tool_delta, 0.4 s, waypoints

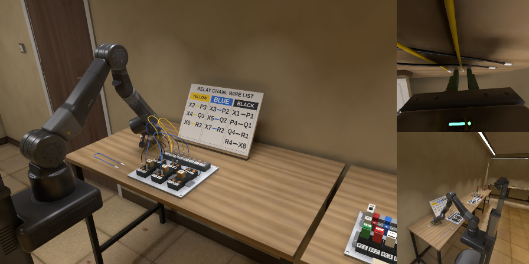R -258 660 1534, 26 58 77, -95 0 31, 19. Base. Camera 677, -2 39 92, 100 5 0

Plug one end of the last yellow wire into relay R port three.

R502500502500500500481 B500500500
